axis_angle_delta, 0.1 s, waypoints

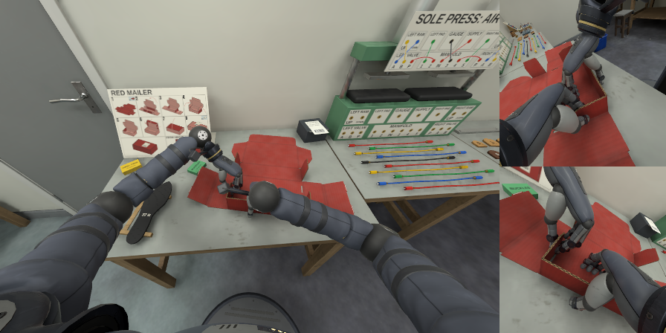R 448 33 19, -5 14 -99, 100 -5 -5, 64, tips 15 7 125, 21 85 126, 4 86 123, -13 86 121, -28 88 109. L 484 114 37, -34 0 -94, 2 100 0, 0, tips 14 -39 124, 19 -51 124, 4 -52 125, -13 -52 123, -27 -49 109. Base. Head 6 46. Camera 128 8 544, 69 7 -72, 10 -99 0

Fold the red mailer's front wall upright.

right position: 0.0 0.0 -1.0; rotation: 0.10 0.99 0.08 2.1; gripper: 3.6; thumb: 0.1 2.4 -0.3; index: 0.0 -1.3 -0.1; middle: 0.0 -0.5 0.1; ring: 0.0 -0.3 0.0; little: 0.0 -0.3 0.0
left position: -0.2 0.0 -0.6; rotation: -0.16 0.31 0.94 0.1; thumb: 0.6 -2.6 -1.2; index: 0.1 1.3 -0.6; middle: 0.1 0.8 -0.4; ring: 0.1 0.6 -0.3; little: 0.0 0.0 0.0
base: 0.0 0.0 0.0
head: -0.2 0.1
